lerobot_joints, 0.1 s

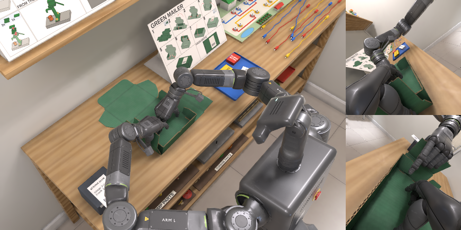R joints 85 24 -71 78 98 -71 -43, 546 -17 832, 1 0 -100, -2 100 0, 73, tips 15 -14 122, 15 106 124, 6 43 74, -9 40 66, -21 39 60. L joints 104 45 -97 93 137 -53 -60, 503 83 894, -1 -26 -96, 1 96 -26, 60, tips 14 5 124, 15 -96 125, 6 -44 74, -10 -40 66, -21 -39 60. Torso joints 183. Base. Camera -11 593 2018, 39 -45 -81, -74 -67 2
{"right_j1.pos": 84.6, "right_j2.pos": 24.1, "right_j3.pos": -71.0, "right_j4.pos": 78.0, "right_j5.pos": 98.1, "right_j6.pos": -71.1, "right_j7.pos": -43.2, "right_grip.pos": 76, "right_thumb_x.pos": 15.4, "right_thumb_y.pos": -13.6, "right_thumb_z.pos": 121.7, "right_index_x.pos": 15.1, "right_index_y.pos": 105.7, "right_index_z.pos": 123.6, "right_middle_x.pos": 5.9, "right_middle_y.pos": 43.3, "right_middle_z.pos": 74.1, "right_ring_x.pos": -9.5, "right_ring_y.pos": 40.3, "right_ring_z.pos": 65.6, "right_little_x.pos": -21.3, "right_little_y.pos": 39.0, "right_little_z.pos": 59.6, "left_j1.pos": 103.8, "left_j2.pos": 45.2, "left_j3.pos": -96.5, "left_j4.pos": 92.5, "left_j5.pos": 136.6, "left_j6.pos": -52.6, "left_j7.pos": -60.0, "left_grip.pos": 62, "left_thumb_x.pos": 14.0, "left_thumb_y.pos": 5.1, "left_thumb_z.pos": 123.6, "left_index_x.pos": 15.2, "left_index_y.pos": -95.9, "left_index_z.pos": 125.3, "left_middle_x.pos": 5.6, "left_middle_y.pos": -43.6, "left_middle_z.pos": 74.2, "left_ring_x.pos": -9.8, "left_ring_y.pos": -40.3, "left_ring_z.pos": 66.2, "left_little_x.pos": -21.0, "left_little_y.pos": -39.2, "left_little_z.pos": 59.8, "t1.pos": 183.4, "forward.pos": 0.0, "left.pos": 0.0, "turn_left.pos": 0.0}

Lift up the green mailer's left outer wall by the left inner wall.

{"right_j1.pos": 82.6, "right_j2.pos": 24.5, "right_j3.pos": -71.4, "right_j4.pos": 77.8, "right_j5.pos": 97.9, "right_j6.pos": -69.9, "right_j7.pos": -44.4, "right_grip.pos": 61, "right_thumb_x.pos": 18.1, "right_thumb_y.pos": -6.3, "right_thumb_z.pos": 123.7, "right_index_x.pos": 16.9, "right_index_y.pos": 108.5, "right_index_z.pos": 121.6, "right_middle_x.pos": 5.7, "right_middle_y.pos": 43.4, "right_middle_z.pos": 73.9, "right_ring_x.pos": -9.5, "right_ring_y.pos": 40.3, "right_ring_z.pos": 65.7, "right_little_x.pos": -21.0, "right_little_y.pos": 39.1, "right_little_z.pos": 59.1, "left_j1.pos": 106.4, "left_j2.pos": 42.4, "left_j3.pos": -98.5, "left_j4.pos": 92.4, "left_j5.pos": 133.6, "left_j6.pos": -53.0, "left_j7.pos": -55.5, "left_grip.pos": 47, "left_thumb_x.pos": 16.0, "left_thumb_y.pos": -0.4, "left_thumb_z.pos": 124.6, "left_index_x.pos": 15.3, "left_index_y.pos": -94.9, "left_index_z.pos": 125.3, "left_middle_x.pos": 5.6, "left_middle_y.pos": -43.6, "left_middle_z.pos": 74.3, "left_ring_x.pos": -9.8, "left_ring_y.pos": -40.3, "left_ring_z.pos": 65.8, "left_little_x.pos": -21.0, "left_little_y.pos": -39.2, "left_little_z.pos": 59.9, "t1.pos": 182.4, "forward.pos": 0.0, "left.pos": -0.1, "turn_left.pos": 0.0}
